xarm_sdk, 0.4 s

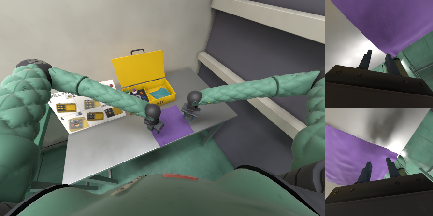R 536 -228 97, 0 0 -100, -59 -81 0, 42. L 464 12 97, 0 0 -100, -59 -81 0, 40. Base. Head -5 52. Camera 138 -10 755, 61 -5 -79, -9 -100 0
right.set_servo_cartesian([536.4, -228.0, 96.8, 179.9, 0.3, -36.1])
right.set_gripper_position(322)
left.set_servo_cartesian([463.7, 12.1, 96.6, 179.9, -0.1, -36.1])
left.set_gripper_position(308)
base.move(0.0, 0.0, 0.0)
head.move(-5.2, 51.8)

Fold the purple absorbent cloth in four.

right.set_servo_cartesian([577.8, -217.8, 96.6, 179.9, 0.2, -62.0])
right.set_gripper_position(353)
left.set_servo_cartesian([503.4, 26.6, 97.1, 179.8, 0.0, -62.0])
left.set_gripper_position(339)
